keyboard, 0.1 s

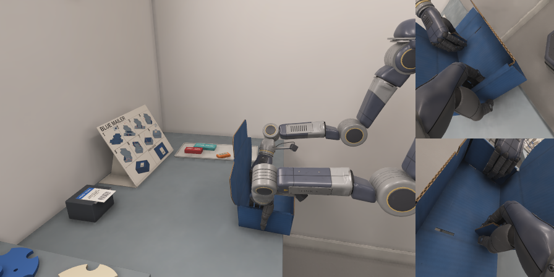R 211 572 936, -1 100 -1, -48 -2 -88, 0, tips 12 36 124, 20 49 125, 4 49 123, -12 47 121, -23 47 108. L 168 564 719, -10 99 -4, -28 -7 -96, 23, tips 16 -30 122, 21 -68 125, 4 -68 125, -12 -68 121, -28 -64 109. Base. Camera 1388, -1 35 94, 100 3 0

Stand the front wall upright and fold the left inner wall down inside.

L> r1 x19 thumb 0 -2 0
